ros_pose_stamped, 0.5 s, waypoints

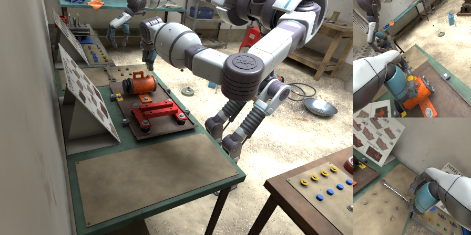R 647 -460 175, 0 0 -100, 100 8 0, 32, tips 21 32 153, 33 84 155, 9 84 154. L 582 -141 150, 0 0 -100, 15 99 0, 8, tips 25 -37 133, 27 -75 135, 9 -55 81. Base. Camera 979 856 608, -42 -70 -57, -89 44 12
right_pose: {position: {x: 0.6468, y: -0.4599, z: 0.1747}, orientation: {x: 0.677, y: 0.736, z: 0.000, w: 0.000}}
right_gripper: {position: 0.0320}
right_thumb: {thumb_x: 0.0214, thumb_y: 0.0317, thumb_z: 0.1529}
right_index: {index_x: 0.0335, index_y: 0.0839, index_z: 0.1545}
right_middle: {middle_x: 0.0093, middle_y: 0.0844, middle_z: 0.1544}
left_pose: {position: {x: 0.5823, y: -0.1414, z: 0.1498}, orientation: {x: 0.073, y: 0.997, z: -0.001, w: 0.002}}
left_gripper: {position: 0.0077}
left_thumb: {thumb_x: 0.0245, thumb_y: -0.0371, thumb_z: 0.1329}
left_index: {index_x: 0.0265, index_y: -0.0750, index_z: 0.1353}
left_middle: {middle_x: 0.0087, middle_y: -0.0554, middle_z: 0.0807}
base: {forward: 0.0000, left: 0.0000, turn_left: 0.000}

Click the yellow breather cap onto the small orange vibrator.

right_pose: {position: {x: 0.6468, y: -0.4599, z: 0.1746}, orientation: {x: 0.677, y: 0.736, z: 0.000, w: 0.000}}
right_thumb: {thumb_x: 0.0215, thumb_y: 0.0318, thumb_z: 0.1529}
right_middle: {middle_x: 0.0093, middle_y: 0.0838, middle_z: 0.1544}
left_pose: {position: {x: 0.5847, y: -0.1399, z: 0.1416}, orientation: {x: 0.072, y: 0.997, z: -0.001, w: 0.002}}
left_gripper: {position: 0.0000}
left_thumb: {thumb_x: 0.0242, thumb_y: -0.0404, thumb_z: 0.1320}
left_index: {index_x: 0.0266, index_y: -0.0716, index_z: 0.1340}
left_middle: {middle_x: 0.0087, middle_y: -0.0554, middle_z: 0.0806}
base: {forward: 0.0001, left: 0.0001, turn_left: 0.000}
